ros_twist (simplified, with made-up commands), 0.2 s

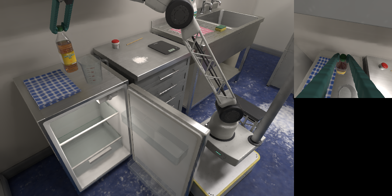R 816 -819 1052, 15 -66 -74, -98 -22 0, 39. Camera 999 417 1414, -43 -64 -63, -83 56 0

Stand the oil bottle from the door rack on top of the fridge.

twist: {linear: {x: -0.207, y: -0.044, z: -0.026}, angular: {x: 0.00, y: 0.00, z: 0.00}}
gripper: {position: 0.030}
